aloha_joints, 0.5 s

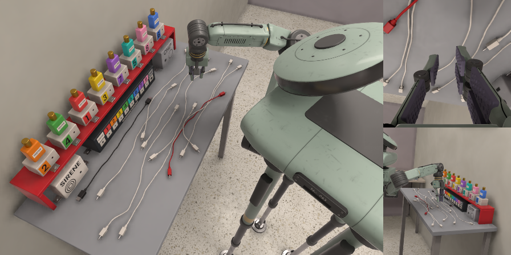R joints 72 115 -63 120 110 -100 99, 619 -59 109, 19 -17 -97, 71 70 1, 24. Torso joints 602. Base. Camera -11 538 894, 45 -40 -80, -67 -74 0
[1.263, 2.010, -1.106, 2.098, 1.926, -1.745, 1.736, 0.20, 0.602, 0.000, 0.000, 0.000]

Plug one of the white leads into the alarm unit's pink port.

[1.058, 2.034, -1.257, 1.924, 1.926, -1.782, 2.106, 0.20, 0.601, 0.000, 0.000, 0.000]
